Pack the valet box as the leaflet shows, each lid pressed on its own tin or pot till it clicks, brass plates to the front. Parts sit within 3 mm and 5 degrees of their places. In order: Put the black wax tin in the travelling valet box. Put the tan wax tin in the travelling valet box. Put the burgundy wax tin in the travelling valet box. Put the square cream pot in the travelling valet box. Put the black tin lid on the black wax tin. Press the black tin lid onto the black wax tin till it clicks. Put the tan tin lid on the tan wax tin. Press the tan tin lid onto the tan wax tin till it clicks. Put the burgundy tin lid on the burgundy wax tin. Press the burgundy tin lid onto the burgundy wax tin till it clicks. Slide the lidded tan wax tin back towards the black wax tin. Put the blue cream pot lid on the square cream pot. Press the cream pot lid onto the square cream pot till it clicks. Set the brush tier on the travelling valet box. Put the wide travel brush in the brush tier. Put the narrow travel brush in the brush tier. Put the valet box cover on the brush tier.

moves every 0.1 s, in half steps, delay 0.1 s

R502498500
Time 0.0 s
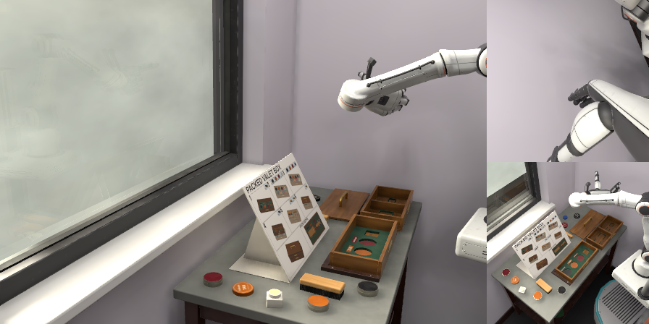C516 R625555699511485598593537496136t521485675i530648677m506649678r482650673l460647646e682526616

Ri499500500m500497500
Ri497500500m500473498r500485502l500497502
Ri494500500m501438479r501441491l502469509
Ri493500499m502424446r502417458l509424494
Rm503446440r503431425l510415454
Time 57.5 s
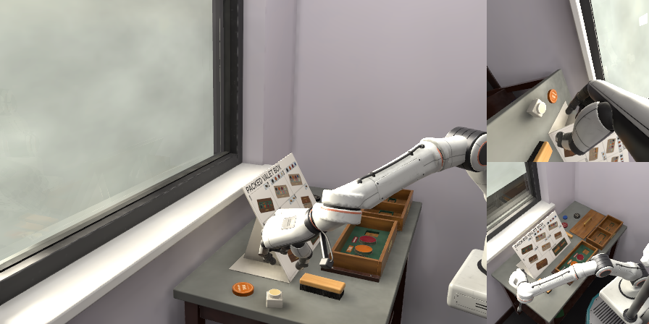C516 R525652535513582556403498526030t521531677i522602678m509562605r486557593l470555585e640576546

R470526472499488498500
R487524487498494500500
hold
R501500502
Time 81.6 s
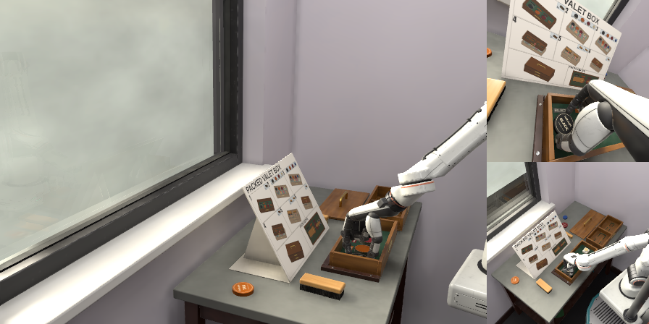C516 R586668582491599492442501581035t521527677i521603677m509563595r486559584l470557576e699545580

Rt500498500i500502501
Rt500498500
R500494502i500501500m500499503r500499502l500499502
R500484502i500501500m500499506r500498504l501498504
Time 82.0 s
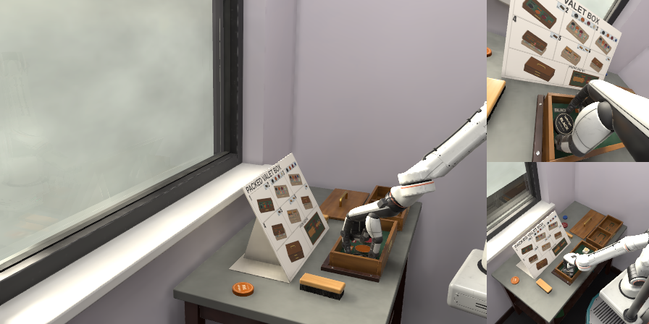C516 R586668582491599493442501581038t521524677i521606678m509563595r486559585l470557577e699545579

R500480500t500501500m500499508r500498507l501498504
R499484498i500501500m500500506r500499506l501499504
R499490498m500500504r500500503
R498496500r500500502l500500502
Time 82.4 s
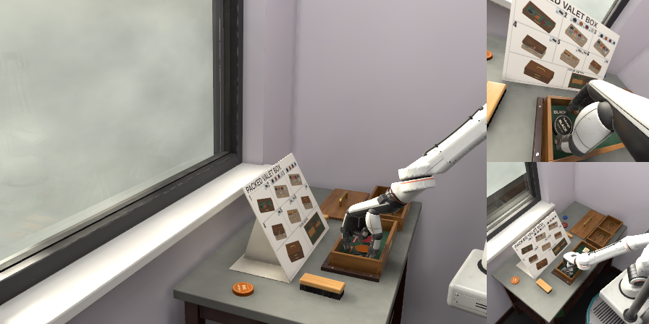C516 R585665582490599493442501581038t521525677i521607678m509562603r486557592l470555582e700545580

Rm500500502l500500502
Rt500503499r500500502
Rt500508499i500494500
Rt500513500i500489500
Ri500489500
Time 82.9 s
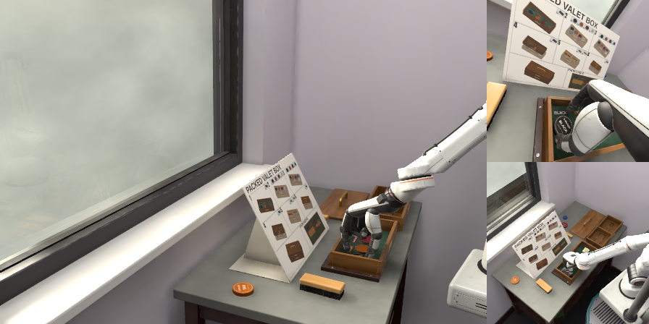C516 R585665582491599493442501581034t521528676i521606678m509562605r486557594l470555584e700545580

Rt500503499i500496499m500500499r500500499
Rt500499500i499500500m499500500r499500500
Rt500499500i500499500
Rt501514497i502486497m500500498r500500498l500501498
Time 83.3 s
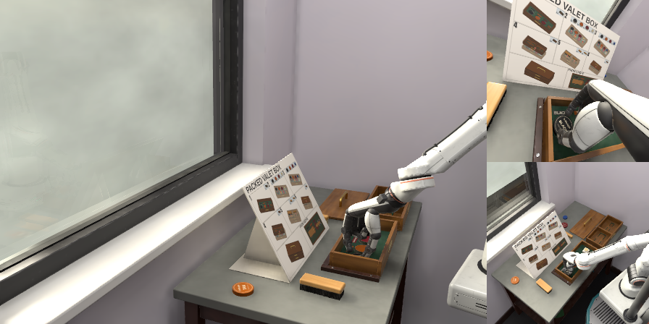C516 R585665582491599493442501581021t521537676i522597677m509562605r486557594l470555584e700545580

Rt503529492i504472492m501500495r500500496l501501496
Rt500500501i499501501m500500501r500500501l501500501
Rt500497502i499504502m500500502r500500501l501500502
R501502502t498484504i497515504m500500503r500500503
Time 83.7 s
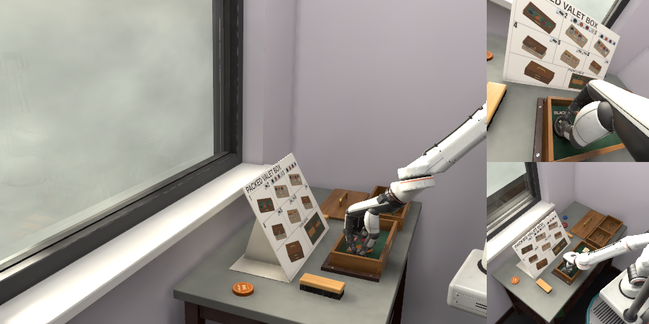C516 R585665582491599493442501581000t523555672i524579674m509561602r486557591l470556582e700545580

R501508502r500500501l500500501
R502514500i499505501
R502516500
R502518500t500498501
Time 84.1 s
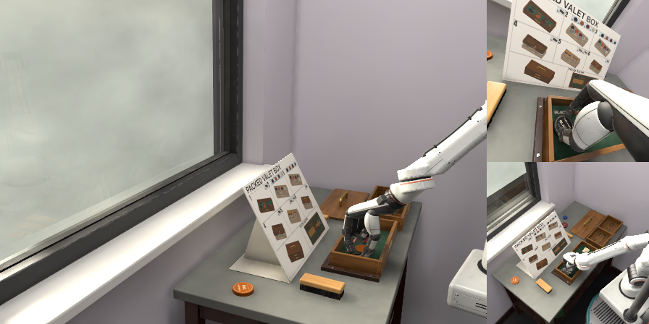C516 R585666582490599492442501581014t521541676i522592677m509562605r486557594l470555585e700545580

Rt501497501i500503501
hold
hold
R503494503t501496501
R504470501t501492501i499508501
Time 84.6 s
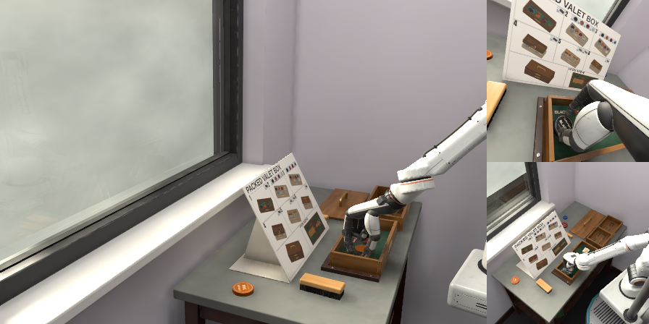C516 R585666582490599492442501581014t521541676i522592677m509562605r486557594l470555585e699545580

R493442494503500505500t500489501i499511501
R478428480504498509500t500487500i500513500
R454444460507494516500t500488500i500512500
R433466443510490519500
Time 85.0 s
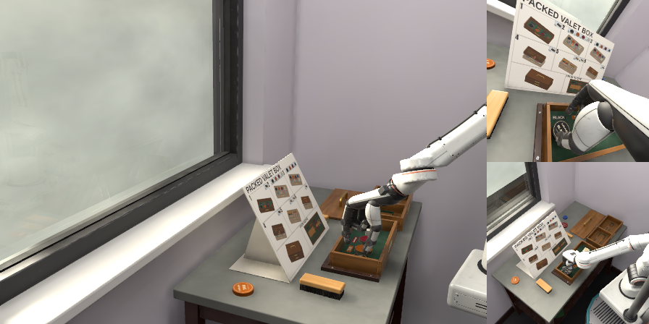C516 R583656580487599494442497581032t522529677i521604679m509562605r486557594l470555585e704546581

R420486432513488515500
R418492431514486511500
R414494430513484505500
R415494433515482499500
